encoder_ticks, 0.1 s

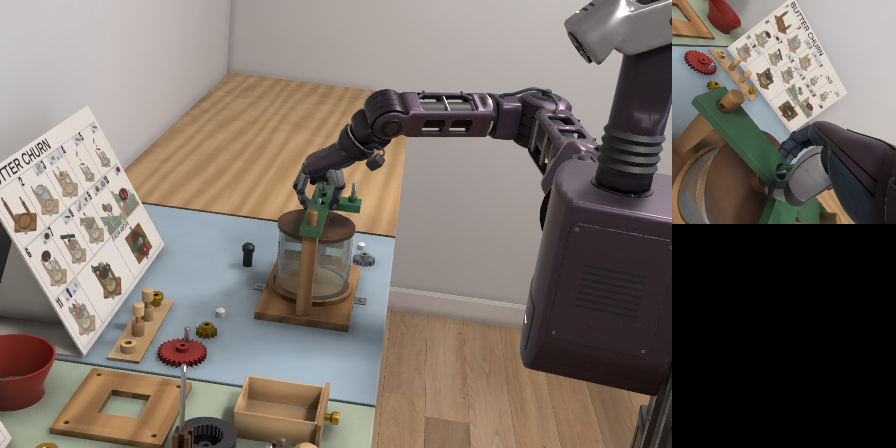R joints 109 80 -109 110 68 -59 24, 489 -368 180, 3 -21 -98, 99 16 -1, 28, tips 14 19 105, 20 60 105, 6 60 105, -9 36 47, -18 35 43. Torso joints 693. Base. Camera 157 967 710, 20 -90 -38, -96 -26 10
3293,2958,806,3303,2818,1376,2318,28,14,19,105,20,60,105,6,60,105,-9,36,47,-18,35,43,693,0,0,2048

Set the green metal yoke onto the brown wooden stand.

3291,2958,805,3303,2816,1378,2316,15,14,22,104,20,58,105,6,58,105,-9,36,47,-18,35,43,693,0,0,2048
